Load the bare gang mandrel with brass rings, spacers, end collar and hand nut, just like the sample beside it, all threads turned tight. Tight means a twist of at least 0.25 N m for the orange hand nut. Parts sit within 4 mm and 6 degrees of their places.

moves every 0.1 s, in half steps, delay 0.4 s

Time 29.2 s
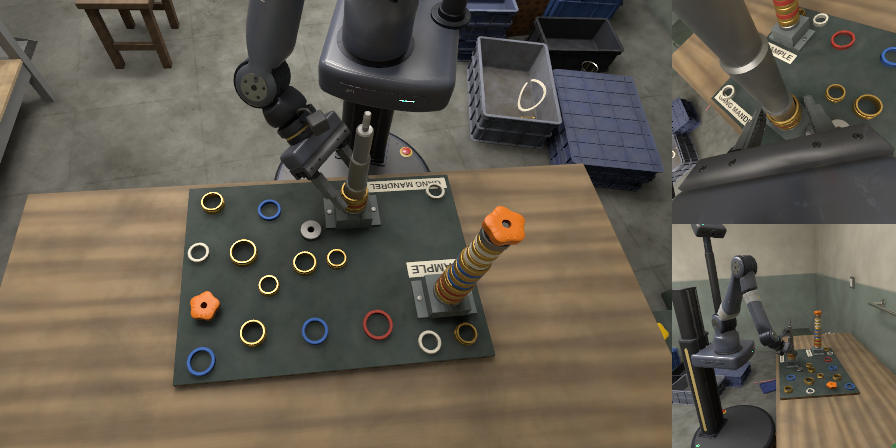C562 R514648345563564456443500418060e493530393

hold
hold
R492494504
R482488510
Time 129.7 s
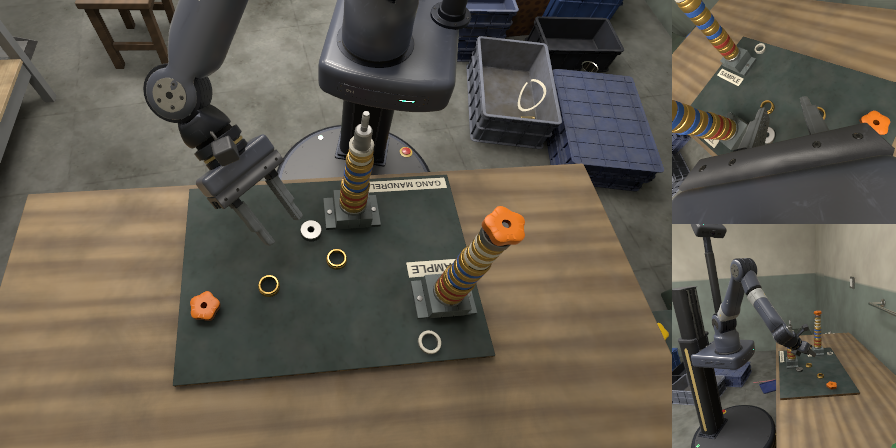C562 R485640317555564447431500428048e485538388

R499518494
R500506500
hold
hold
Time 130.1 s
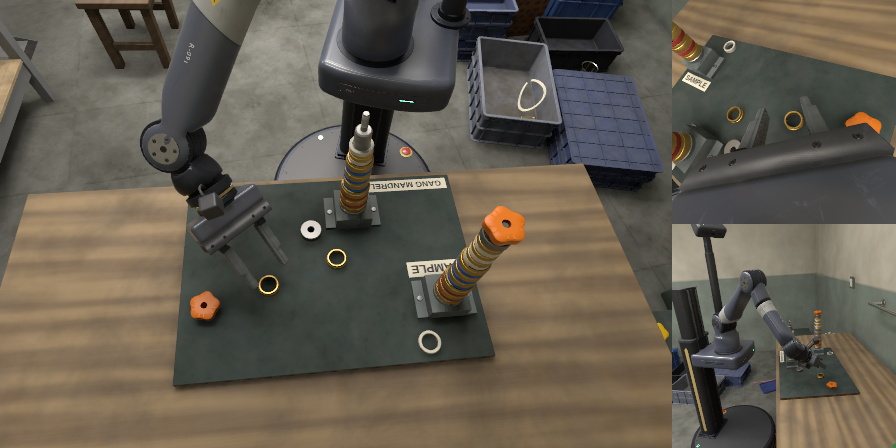C562 R480652308553564445428501431048e481548381

R502516501
R502532504
R502536504
R501534503
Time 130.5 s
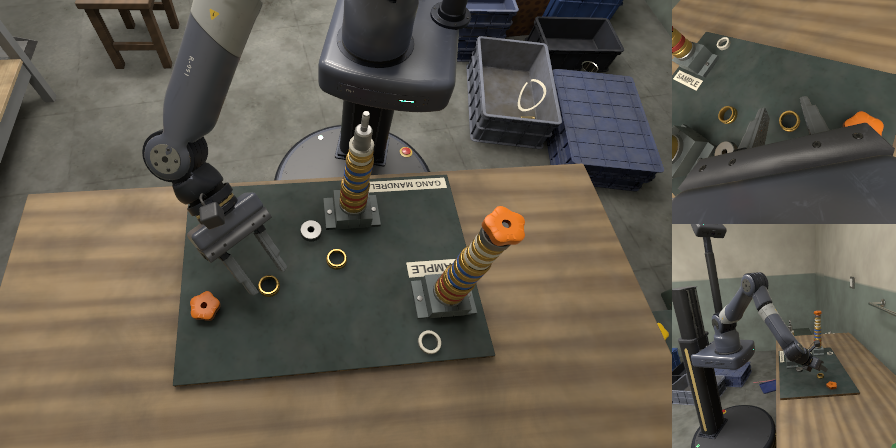C562 R480654307553564444427500431048e481548380

R500524500
R502514501
hold
R501500503
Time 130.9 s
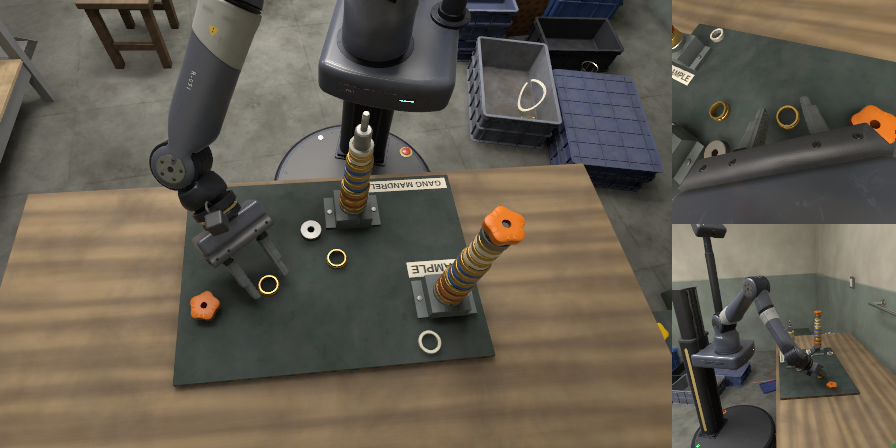C562 R480661308553564444427500431048e479553378

R501500503500500500476
hold
hold
hold
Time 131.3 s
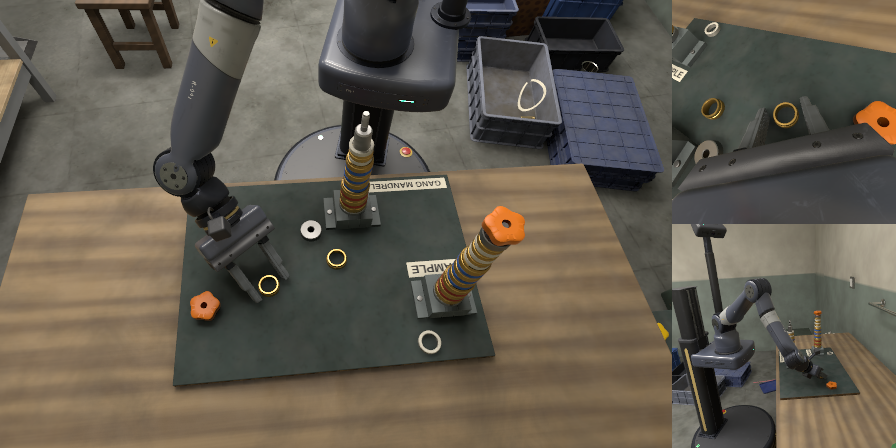C562 R481663307553564444427500431048e478554377

hold
hold
R501488503
R503472507
